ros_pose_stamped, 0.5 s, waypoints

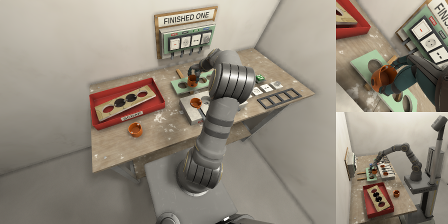R 529 -216 116, 0 0 -100, 99 13 0, 58, tips 13 5 105, 20 75 106, 5 76 105. Base. Camera 7 134 642, 54 -19 -82, -34 -94 0
pose: {position: {x: 0.5288, y: -0.2157, z: 0.1155}, orientation: {x: -0.660, y: -0.751, z: 0.000, w: 0.000}}
gripper: {position: 0.0579}
thumb: {thumb_x: 0.0128, thumb_y: 0.0049, thumb_z: 0.1046}
index: {index_x: 0.0199, index_y: 0.0750, index_z: 0.1056}
middle: {middle_x: 0.0051, middle_y: 0.0759, middle_z: 0.1052}
base: {forward: 0.0000, left: 0.0000, turn_left: 0.000}

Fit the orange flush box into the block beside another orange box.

pose: {position: {x: 0.3988, y: -0.2488, z: 0.1203}, orientation: {x: -0.386, y: -0.923, z: 0.001, w: 0.000}}
gripper: {position: 0.0430}
thumb: {thumb_x: 0.0135, thumb_y: 0.0219, thumb_z: 0.1034}
index: {index_x: 0.0190, index_y: 0.0663, index_z: 0.1055}
middle: {middle_x: 0.0052, middle_y: 0.0681, middle_z: 0.1043}
base: {forward: 0.0001, left: 0.0001, turn_left: 0.000}
